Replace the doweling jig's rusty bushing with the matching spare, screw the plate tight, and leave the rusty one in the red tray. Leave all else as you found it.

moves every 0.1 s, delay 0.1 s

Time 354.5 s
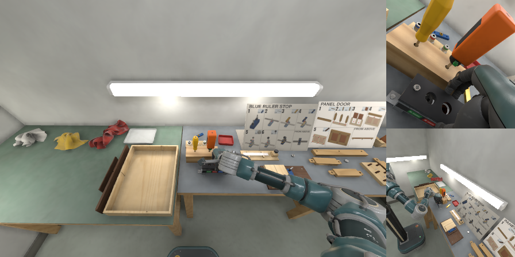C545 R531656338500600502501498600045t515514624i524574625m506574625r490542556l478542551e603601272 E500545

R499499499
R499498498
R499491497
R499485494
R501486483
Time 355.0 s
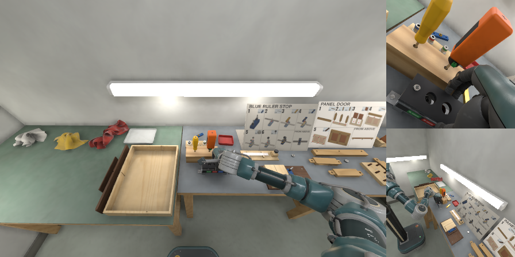C545 R531653338500600502501498600045t515514624i524574625m506574625r490542556l478542551e603600272 E500545

R502493470
R503499459
R503505455e514496478
R503518460e510499479
R502530470e505504482
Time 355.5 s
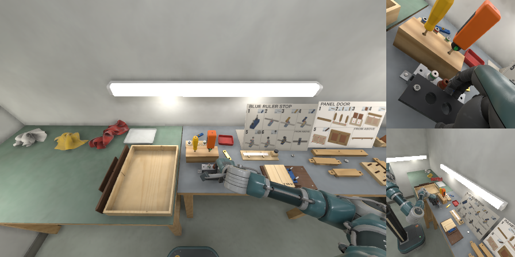C545 R533653320500600503501497600045t515514624i524574625m506574625r490542556l478542551e609598264 E500545

R500539484
R500542495
R499535499
R499523499
R499511499
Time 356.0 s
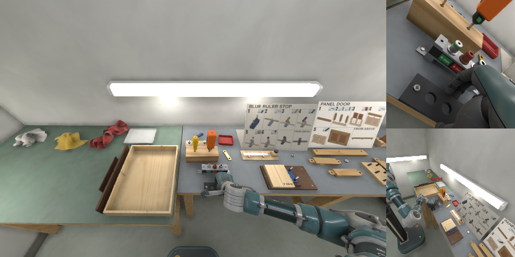C545 R533672314500600502501498600045t515514624i524574625m506574625r490542556l478542551e608604258 E500545

hold
R499499499
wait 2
R499501499t501523496i498488498m500489497r500501500
R499503499
R499504499
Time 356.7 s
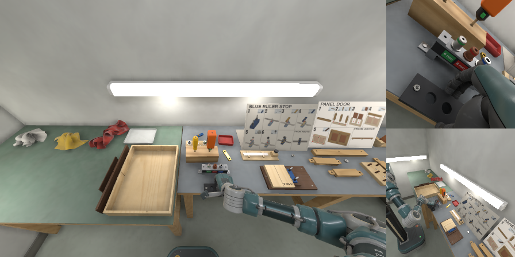C545 R533674314500600502501498600045t515514624i524574625m506574625r490543556l478542551e607605257 E500545

R500504499
R499503499
R499499499
hold
hold
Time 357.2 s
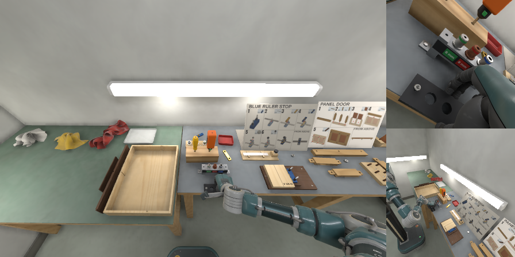C545 R533676315500600502501498600045t515514624i523574626m506574625r490543556l478542551e607606257 E500545

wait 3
Rt500514498i499493498m500494498
Rt500502500i500499500m500499500
Rt500499500i500501500m500501500
Rt500499500i500502500m500502500
Rt500499500i500502500m500502500
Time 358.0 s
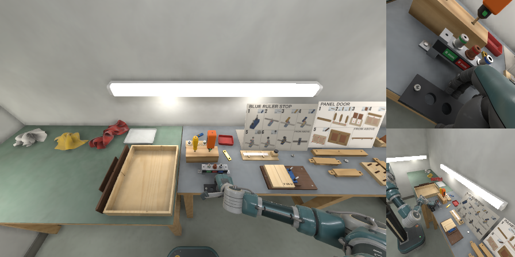C545 R533676314500600502501498600048t515512625i523574626m506574626r490543556l478542551e607606257 E500545

Rt500498500i500503500m500503500
Rt500496500i500507500m500506500r500498502l500499502
Rt500498500i500506500r500498504l500499503
Rt500501500i500503500r500498507l501498505
Rt500503500l501499503
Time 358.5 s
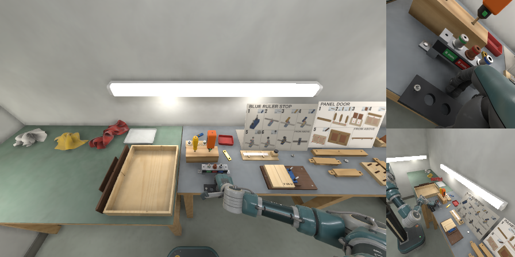C545 R533676314500600502501498600058t515509625i523581626m506581626r490541558l478541553e607606257 E500545

R499497499t500501500i500501500m500502500
R499489499r500500502l500500502
R499478499t500505500i500496500m500495500r500500503l501499504
R499465499t500510500i500490500m500493500
R499458502t500510500i500495500
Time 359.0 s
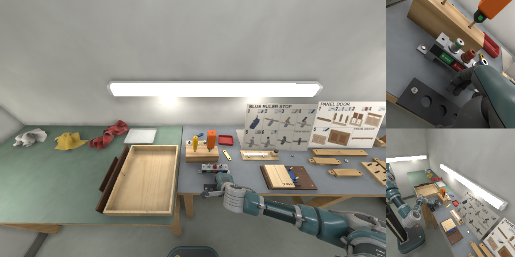C545 R533671314499600502501498600056t515511625i523582626m506582626r490540565l478540558e608604257 E500545

R498457508t500504500i500495500m500494500
R497463519t500499500i500498500m500499500e501488516
R496478533499500499500t500506499i500494499m500496499r500500499l500500499e494493523
R494491541t500500499i500499500m500499500r500499500l500500499e489499525
R494498542499499500500t501507499i500496499m500495499r500500499
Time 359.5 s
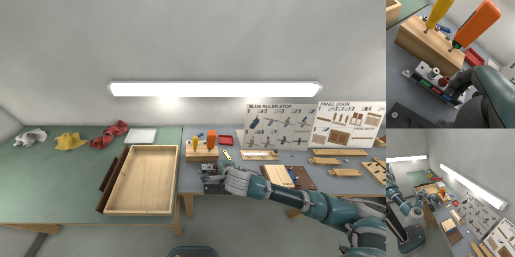C545 R532652323500600502501498600038t515520624i523572625m506574625r490541566l479539560e608598265 E500545

R495502535499499500500t500499500i500501500m500499500r500500501l500500501
R497508521m500501500
R498511508
R499508501m500501500
Rr500500499
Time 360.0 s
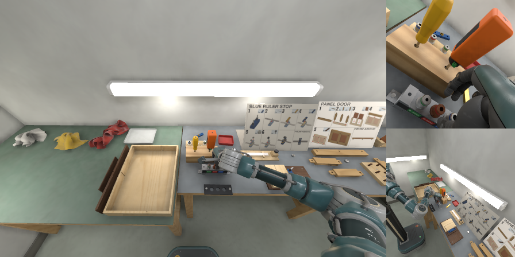C545 R531654338500600500500500600036t515522624i523572625m506572625r490540567l479539560e603600272 E500545

hold
hold
R498504499t500503500i500497500m500497500
R498509499t500505500i500498500m500498500l500500499
R499511499t500501500
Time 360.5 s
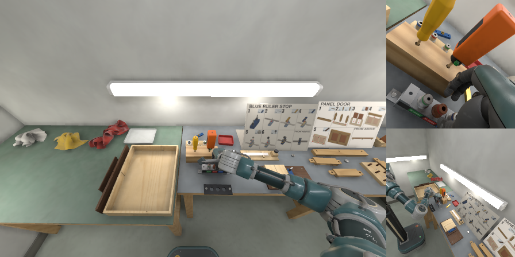C545 R531656338500600500500500600033t515523624i523570625m506571625r490540566l479539560e603601272 E500545

R499510499t500503500i500498500m500498500
R499506499t501510498i500495499m500495499r500500498l501500498
Rt500502500i500499500m500499500r500500501l501500500
R499500499t500497501i500502501r500500501
Ri500503501
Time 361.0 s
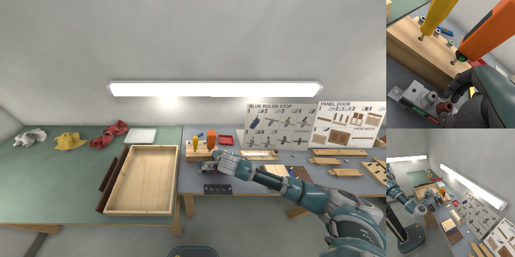C545 R531660338500600500500500600024t515529623i523567625m506568625r490540566l479539559e602603271 E500545

Rt500500501i500498500m500498500l500500501
Rt500505500i500494500m500496500
Rt500506500
Rt500506500i500494500m500496501
Rt500504500i500494500m500496501
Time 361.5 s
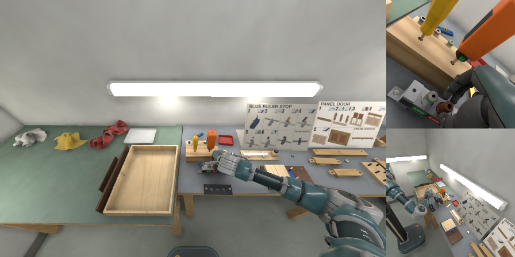C545 R531660338500600500500500600019t515530625i523564626m506565625r490540566l479539560e602603271 E500545

Rt500500499i500494500m500495500
Rt500499500i500494500m500494500
Ri500499500m500494500
Ri500500499m500494500
Rt500505499i500496499m500498499
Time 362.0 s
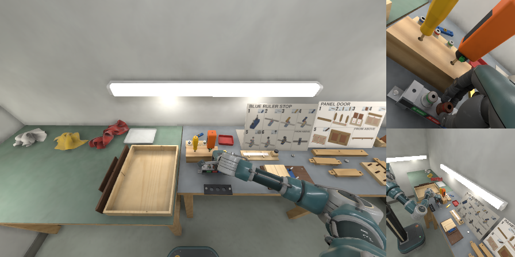C545 R531660338500600500500500600013t515530625i524558626m506558626r490540566l479539560e602603271 E500545

Rt501511497i499492498m500497497r500500498l500500498
Rt501514496i498491498m500496497r500500497
Rm500495497r500500497l501500497
Rr500500497
Rr500500497l501501497
Rt502513496i499492497r500500497
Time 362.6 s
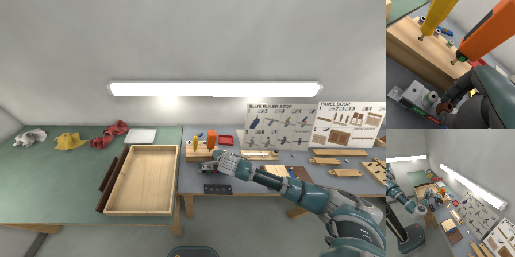C545 R531660338500600500500500600010t515532624i524556626m506557625r490540563l479539557e602603271 E500545

hold
R499498499t502514496m499495498r500501497l500500498
R499489499l500500498
R499480499i497492497m500494498r500501497l500500498
R499473499t502514495m500494497l500501498
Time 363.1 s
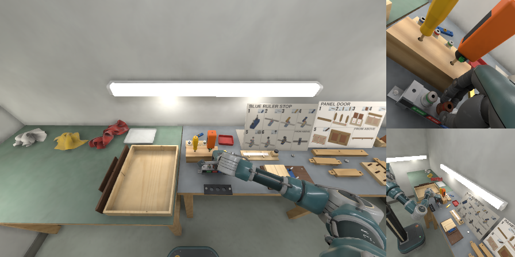C545 R531658338500600500500500600009t515532624i525556626m506557625r490541559l479540553e602602271 E500545

R501471499t502515495i497491496r500501498e506486505
R509471502500501500500t502517495i498490496m499493497
R518476507500502500500r499501499l500501499
R525486519500503500500r499502499
R527496533500505500500
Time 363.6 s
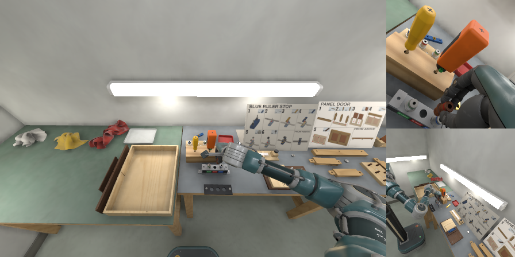C545 R535645339500600500501500600009t515533624i524556626m505556625r490542556l478541551e606595272 E500545

R523501543500506500500
R516501548500505500500
R512500549501504500500e485499521
R511500548501504500500e483498523
R513500548501504499500e481498523
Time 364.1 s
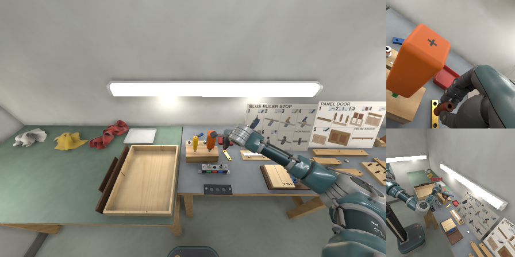C545 R546644362500600500510500600009t515533624i524556626m505556625r490543555l478542550e602594279 E500545

R514501548501503499500
R516501547501503500500
R517504544501503500500
R515516535
R510529523501501499500
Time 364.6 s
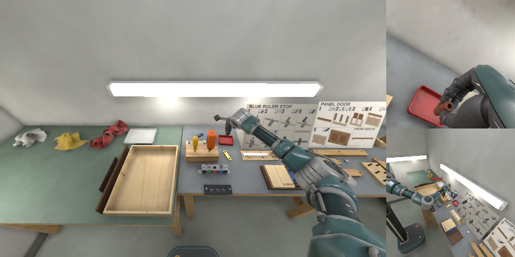C545 R555646388499600500516500599009t515533624i524556626m505556625r490543555l478542550e591593291 E500545

R505532510
R501526502
R499514498
hold
hold
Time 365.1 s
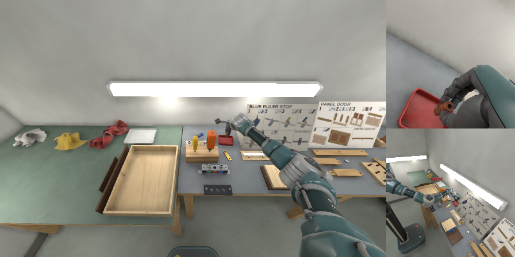C545 R558659395500600500517500599009t515533624i524556626m505556625r490543555l478542550e583597294 E500545

hold
R498504499t502516494i497489496
R498510499
R498514499
R499515499
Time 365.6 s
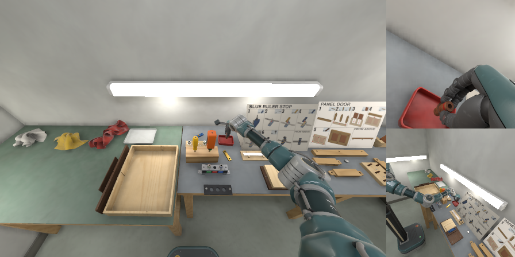C545 R557661395500600500517500599009t515533624i524556626m505556625r490543555l478542550e582598294 E500545

R499513499
R499510499
hold
R499501498
hold
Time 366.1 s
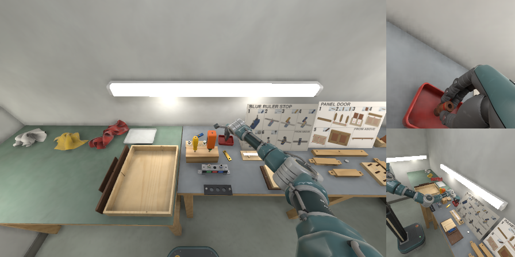C545 R557668395500600500517500599009t515533624i524557626m505556625r490543555l478542550e580600294 E500545

hold
hold
hold
Rt501508498i499494498m500497499
Rt500500501i500499500m500499500
Rt500499500i500501500m500501500
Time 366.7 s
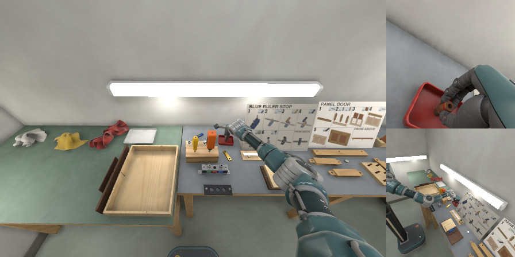C545 R557668395500600500517500599010t515532624i524557626m505557625r490543555l478542550e580600294 E500545

Rt500499500i500502500m500502500
Rt500499499i499503500m500503500
Rt500498500i499503500m500503500
Rt500495500i500508500m500508500r500498504l500499503
Ri500507499
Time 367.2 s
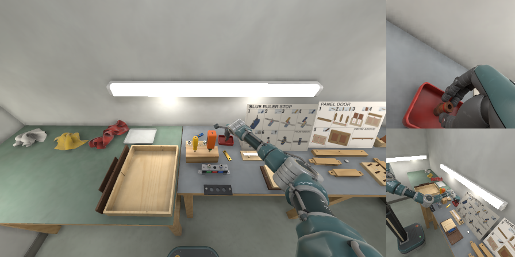C545 R557668395500600500517500599017t515529624i523561626m505560626r490543556l478542551e580600294 E500545

Rm501504500r500498507l501498506
Rt500501500m501501500r500500504l501499503
R499493499t500497500i500504500m501505500r500500504l501498503e502495503
R499482499t500496500i500506500m500506500l501499503
R498470499500501500500r500500502
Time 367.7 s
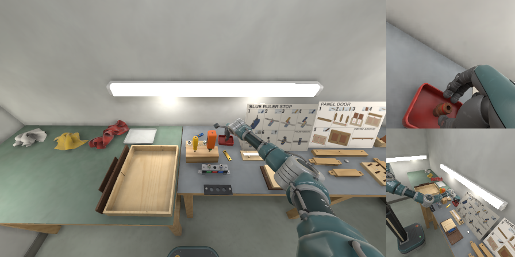C545 R558666395500600500517499599029t514524624i523569625m506569626r490541563l479539557e580599294 E500545

R494459499500503500500r500500502
R487462498500507500500l500500501
R476477498499513500500r500499501
R469490498499517500500
R466495498500518500500
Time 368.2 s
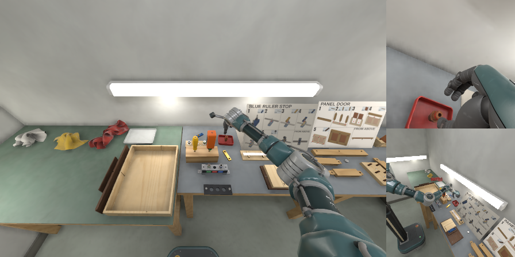C545 R550650395500600500531500595036t514522624i523573625m506572626r490540566l479539559e581595296 E500545

R467496497500518500500e471500514
R468496496500518500500e469499514
R468497495500518499500e467500513
R469499493500518499500e465501512
R469498492500518500500e464500511
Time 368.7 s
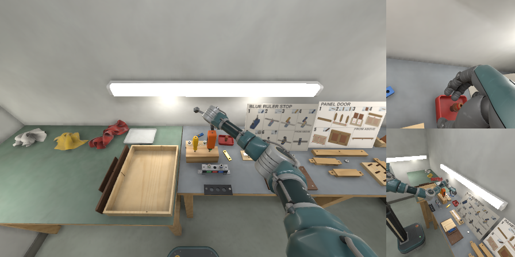C545 R533649393500600500561500579036t514522624i523573625m506572626r490540566l479539559e566596303 E500545

R469499491500519500500
R470500490500519500500
R470502488500518500500
R470503487500518500500
R470504486500518500500
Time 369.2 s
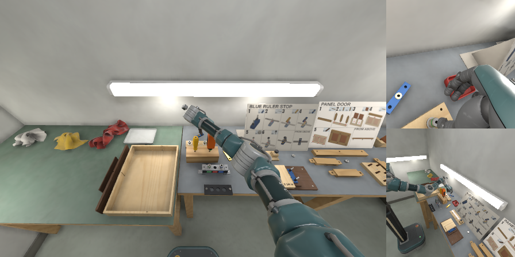C545 R518649388500600500585500553036t514522624i523573625m506572626r490540566l479539559e548596307 E500545

R474509487499515499500e463491502
R482518491499510499500e469489502
R491523496500506500500e477493499
R497525497e483498498
R500518498e488499499
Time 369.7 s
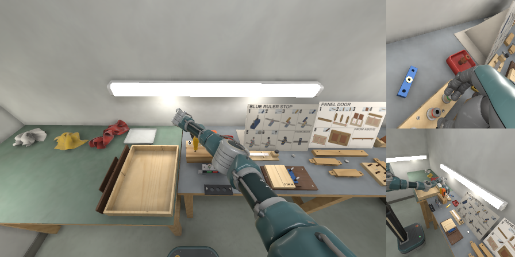C545 R508658384500600500594500534036t514522624i523573625m506572626r490540566l479539559e531593307 E500545

R501507499e493498499
hold
hold
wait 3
R500499497
hold
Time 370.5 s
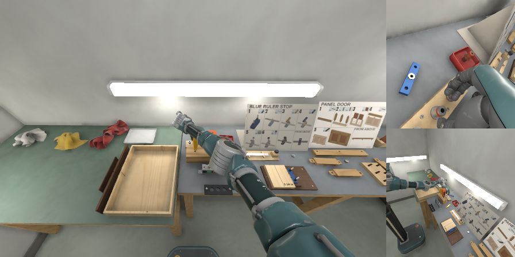C545 R508662384500600499594500535036t514522624i523573625m506572626r490540566l479539559e528593307 E500545

hold
hold
R498504498t501501500m500499500
R497509498t501506499i500498500m500497499r500500499
R497512498t500502500m500497500r501500500
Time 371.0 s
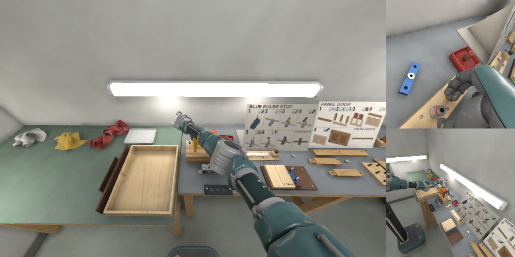C545 R508663384500600499594500534036t515522624i523573625m506572626r490540566l479539559e528593307 E500545

R499511498t500503500m500498500r501500500
R500506498t501508499i500496500m500496499r500500498l500501498
Rt500501500i500499500m500499500r499500500l500501500
Rt500497500i500499500m500501500l500500501
Rt499495501
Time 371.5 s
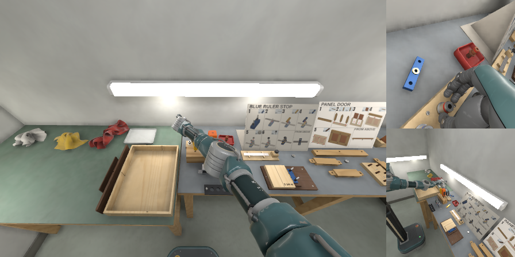C545 R508667384500600499594500535024t516529624i523569625m506567625r490540565l479539558e524594306 E500545

Rr500500501
hold
Re500496501
R500499497m500501501
hold
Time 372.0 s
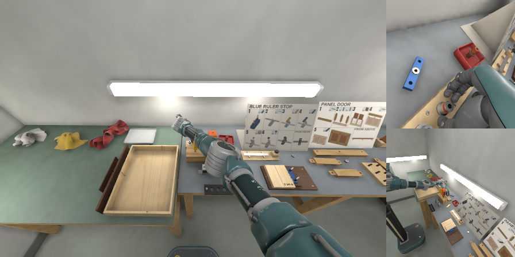C545 R508667384500600500594500535030t515524625i523569625m506569625r490540566l478539560e524593306 E500545

hold
Rm501501500
hold
Rt500506500i500496500m500494500
Rm499495500
